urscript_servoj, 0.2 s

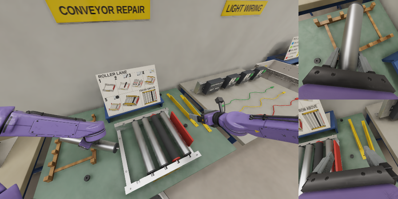R joints 168 45 -7 133 10 14 108, 514 -275 217, 72 26 -64, 34 -94 0, 94. L joints 144 48 15 139 47 95 127, 356 362 132, 8 58 -81, 99 -15 -1, 54. Torso joints 764. Base. Camera 133 4 685, 72 3 -69, 4 -100 0
servoj([2.9279, 0.7820, -0.1191, 2.3217, 0.1795, 0.2423, 1.8807]) # right
rq_move(0) # right
servoj([2.5150, 0.8348, 0.2690, 2.4182, 0.8192, 1.6651, 2.2200]) # left
rq_move(108) # left
set_torso([0.764])
set_base([0.000, 0.000, 0.0000])

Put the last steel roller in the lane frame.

servoj([2.9323, 0.7859, -0.1239, 2.3235, 0.1769, 0.2412, 1.8794]) # right
servoj([2.4364, 0.7558, 0.3987, 2.4385, 0.8040, 1.6164, 2.1898]) # left
rq_move(165) # left
set_base([0.000, 0.000, 0.0001])
